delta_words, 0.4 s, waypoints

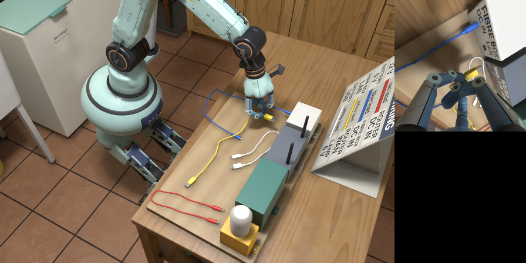R 182 890 832, 23 96 -15, 1 -15 -99, 9, tips 0 1 137, -18 -10 95, -9 12 137. Base. Camera 1825, -2 76 65, 100 3 0

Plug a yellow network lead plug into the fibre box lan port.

R right 20 down 25 away 5 ccw 3 close 1t500510492i500500500m505490496 B500500500
